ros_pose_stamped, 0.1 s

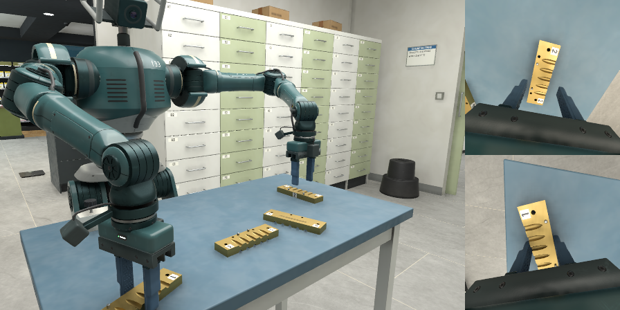R 628 -216 14, 0 0 -100, -93 -37 0, 42. L 439 389 57, 0 0 -100, -3 100 0, 60. Base. Camera 1056 -373 320, -77 61 -19, 62 79 0
right_pose: {position: {x: 0.6276, y: -0.2162, z: 0.0140}, orientation: {x: -0.826, y: 0.563, z: -0.002, w: 0.001}}
right_gripper: {position: 0.0418}
left_pose: {position: {x: 0.4391, y: 0.3891, z: 0.0568}, orientation: {x: -0.013, y: 1.000, z: 0.002, w: 0.001}}
left_gripper: {position: 0.0597}
base: {forward: 0.0000, left: 0.0000, turn_left: 0.000}

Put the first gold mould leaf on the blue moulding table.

right_pose: {position: {x: 0.6276, y: -0.2162, z: 0.0160}, orientation: {x: -0.826, y: 0.564, z: -0.003, w: 0.002}}
right_gripper: {position: 0.0304}
base: {forward: -0.0002, left: 0.0001, turn_left: 0.000}
